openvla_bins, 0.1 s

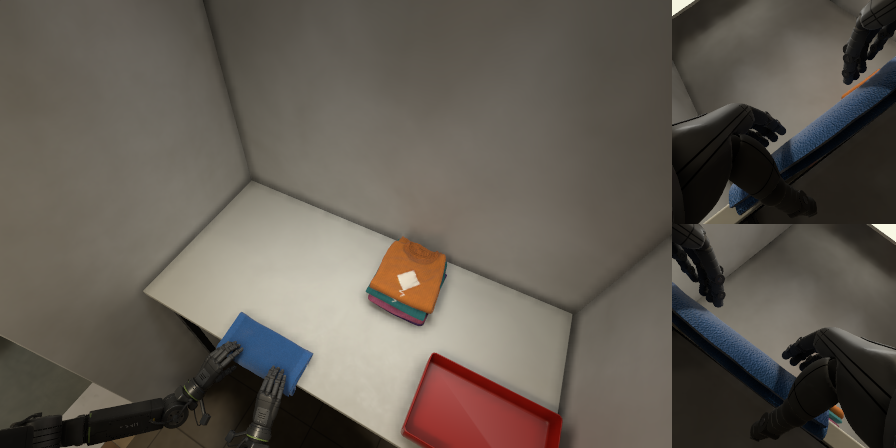R -178 449 1016, 24 -38 89, 12 -90 -42, 75, tips 13 -5 105, 18 83 106, 4 83 106, -11 84 102, -23 82 89. L -296 400 1057, 61 -21 76, -31 82 48, 75, tips 12 4 104, 18 -83 105, 3 -83 105, -11 -84 103, -23 -82 89. Base. Camera 1069, -1 -62 -78

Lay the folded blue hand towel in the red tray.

130 124 130 128 128 128 232 128 130 128 128 128 128 128 128 128 128 128 128 128 128 128 130 125 130 128 128 128 236 128 128 128 128 128 128 128 129 128 128 129 128 128 128 128 128 128 128
